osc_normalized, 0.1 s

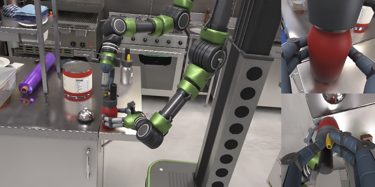R 469 214 173, 3 1 -100, -7 -100 -1, 3, tips 0 -11 145, 12 10 146, -12 9 146. L 449 220 57, 88 -45 -17, -46 -89 0, 57, tips 0 38 145, 12 -36 146, -12 -36 146. Base. Camera 331 1110 652, 0 -88 -48, -99 -5 9

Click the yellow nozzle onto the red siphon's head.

[-0.003, -0.003, -0.015, 0.000, 0.000, 0.000, 1.00, 0.000, 0.000, 0.000, 0.000, 0.000, 0.000, 0.000, 0.000, 0.000, 0.000, 0.000, 0.000, 0.000, 0.000, 0.000, 0.33, 0.000, 0.000, 0.000, 0.000, 0.000, 0.000, 0.000, 0.000, 0.000, 0.000, 0.000, 0.000]
